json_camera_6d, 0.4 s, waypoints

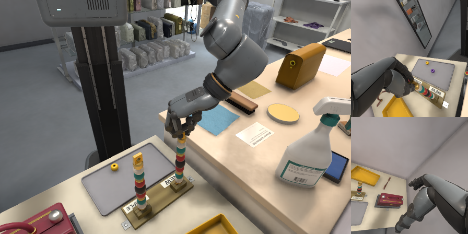R -325 -187 310, -4 79 61, 24 60 -76, 96, tips 17 -13 122, 29 106 123, 6 107 125, -18 107 121. L 19 35 548, -5 78 62, 99 -4 12, 3, tips 17 -37 123, 25 -58 124, 6 -55 123, -14 -43 56. Base. Camera 606, 4 -79 -61
{"right": {"position": [-0.325, -0.187, 0.310], "rotation": [0.969, -0.116, 0.217, 0.243, 0.602, -0.761], "gripper": 0.096, "thumb": [0.017, -0.013, 0.122], "index": [0.029, 0.106, 0.123], "middle": [0.006, 0.107, 0.125], "ring": [-0.018, 0.107, 0.121]}, "left": {"position": [0.019, 0.035, 0.548], "rotation": [-0.121, -0.624, 0.772, 0.991, -0.037, 0.125], "gripper": 0.003, "thumb": [0.017, -0.037, 0.123], "index": [0.025, -0.058, 0.124], "middle": [0.006, -0.055, 0.123], "ring": [-0.014, -0.043, 0.056]}, "base": [0.000, 0.000, 0.000]}

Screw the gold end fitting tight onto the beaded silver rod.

{"right": {"position": [-0.325, -0.187, 0.310], "rotation": [0.969, -0.116, 0.217, 0.242, 0.602, -0.761], "gripper": 0.096, "thumb": [0.017, -0.013, 0.122], "index": [0.029, 0.106, 0.124], "middle": [0.006, 0.107, 0.125], "ring": [-0.018, 0.107, 0.121]}, "left": {"position": [0.019, 0.035, 0.548], "rotation": [-0.505, -0.551, 0.665, 0.862, -0.285, 0.419], "gripper": 0.007, "thumb": [0.017, -0.036, 0.123], "index": [0.025, -0.060, 0.124], "middle": [0.006, -0.058, 0.124], "ring": [-0.013, -0.043, 0.056]}, "base": [0.000, 0.000, 0.000]}
